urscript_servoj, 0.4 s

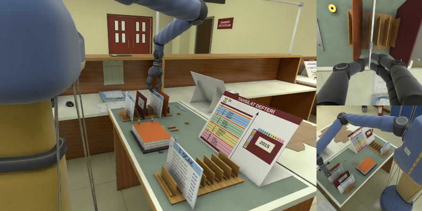R joints 80 58 -101 82 -69 5 8, 769 -527 958, -3 13 -99, -27 95 13, 0, tips 0 -10 176, 15 11 178, -15 11 178. Torso joints 923. Base. Camera -664 -379 1333, 94 -12 -33, -12 -99 3
servoj([1.3954, 1.0131, -1.7548, 1.4229, -1.2012, 0.0810, 0.1342])
rq_move(255)
set_thumb([0.000, -0.010, 0.176])
set_index([0.015, 0.011, 0.178])
set_middle([-0.015, 0.011, 0.178])
set_torso([0.923])
set_base([0.000, 0.000, 0.0000])

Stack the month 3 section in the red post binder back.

servoj([1.4426, 1.0546, -1.7271, 1.4677, -1.2641, 0.0979, 0.1360])
set_thumb([0.000, 0.014, 0.163])
set_index([0.015, -0.007, 0.169])
set_middle([-0.015, -0.010, 0.168])
set_base([0.000, 0.000, -0.0002])
